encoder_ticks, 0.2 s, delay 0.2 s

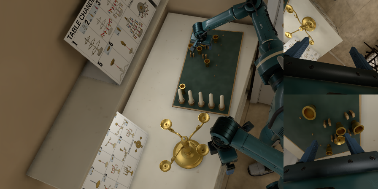R joints 73 102 -102 87 -98 67 -63, 227 -667 113, -14 -18 -97, 80 -60 0, 72. L joints 153 21 -121 78 -34 102 -133, 398 122 582, 0 0 -100, 0 100 0, 110. Torso joints 495. Base. Camera 525 443 1626, 7 -52 -85, -95 22 -21
2878,3204,883,3042,931,2805,1327,72,3792,2290,674,2940,1657,3212,533,110,495,0,0,2048

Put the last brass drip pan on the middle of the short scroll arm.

2831,3144,817,2844,1024,2675,1123,72,3792,2290,674,2940,1657,3213,533,110,495,0,0,2048
